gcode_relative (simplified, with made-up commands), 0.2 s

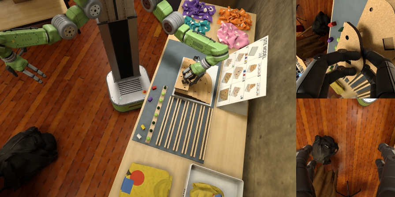R 268 -548 222, 0 0 -100, 54 84 0, 126, tips 18 -74 147, 18 74 147, -18 74 147, -18 -74 147. L 494 267 142, 1 -63 -78, 22 76 -61, 0, tips 19 23 146, 18 16 121, -18 14 125, -18 25 147. Base. Camera 943 -100 1028, -41 14 -90, 29 96 1

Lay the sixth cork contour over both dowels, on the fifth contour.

T2 G91 G1 X-2.8 Y3.1 Z-2.4 A-0.8 B0.5 C0.2 S0.0
